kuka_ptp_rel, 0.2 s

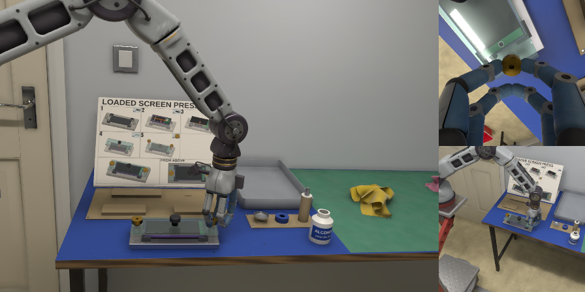R joints 78 55 86 0 39 -46, 375 -622 57, 0 0 -100, 85 -53 0, 19, tips 18 -18 147, 18 18 146, -18 5 142, -18 -5 142. Torso joints 487. Base. Camera -488 -453 540, 94 -17 -31, -15 -99 8

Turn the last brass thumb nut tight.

PTP_REL {A1 0.43, A2 -0.67, A3 1.63, A4 0.10, A5 -0.97, A6 24.58}
GRIP(4.6)
